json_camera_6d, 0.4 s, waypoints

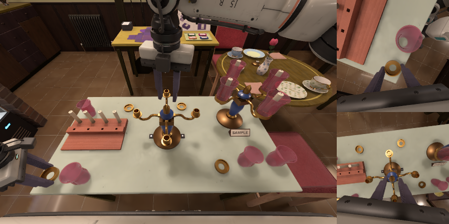R -3 -55 420, 1 62 78, 97 19 -16, 40. L -445 233 449, 0 64 77, 54 65 -54, 57. Base. Head 0 50. Camera 552, 0 -64 -77
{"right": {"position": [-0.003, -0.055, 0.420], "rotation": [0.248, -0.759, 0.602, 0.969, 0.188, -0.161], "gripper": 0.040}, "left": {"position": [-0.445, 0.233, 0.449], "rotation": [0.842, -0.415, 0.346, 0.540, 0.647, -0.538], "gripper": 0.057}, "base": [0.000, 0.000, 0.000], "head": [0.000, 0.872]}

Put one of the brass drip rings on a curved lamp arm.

{"right": {"position": [0.032, -0.108, 0.479], "rotation": [0.243, -0.800, 0.548, 0.970, 0.186, -0.158], "gripper": 0.073}, "left": {"position": [-0.390, 0.172, 0.396], "rotation": [0.753, -0.503, 0.425, 0.658, 0.576, -0.485], "gripper": 0.051}, "base": [0.000, 0.000, 0.000], "head": [0.006, 0.874]}
